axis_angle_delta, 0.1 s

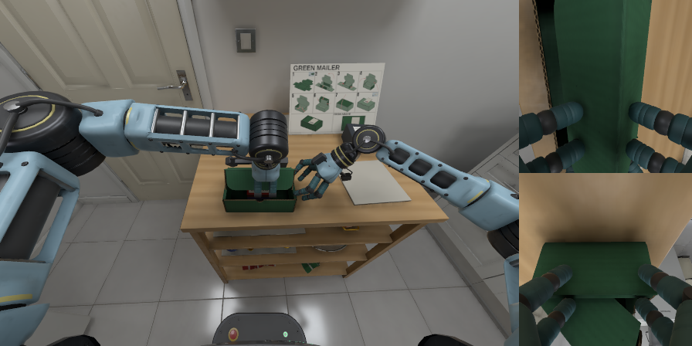R 476 -127 75, 0 63 -78, -100 0 0, 60, tips 19 -38 131, 19 38 131, -19 38 131, -19 -38 131. L 468 -16 125, 42 0 -91, 91 0 42, 33, tips 19 25 110, 19 -25 109, -19 -25 109, -19 25 110. Base. Head 0 47. Camera 130 -1 501, 68 0 -73, 0 -100 0

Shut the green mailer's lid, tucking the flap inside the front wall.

right position: 0.0 0.0 -0.9; rotation: -0.97 0.02 0.23 1.1; gripper: 6.0; thumb: 0.0 0.0 0.0; index: 0.0 0.0 0.0; middle: 0.0 0.7 0.1; ring: 0.0 -0.4 0.0
left position: 0.3 -0.1 -1.6; rotation: 0.14 0.99 0.06 0.4; thumb: 0.0 0.0 -0.1; index: 0.0 0.0 0.1; middle: 0.0 0.0 0.0; ring: 0.0 0.0 0.0
base: 0.0 0.0 0.0
head: 0.1 -0.1
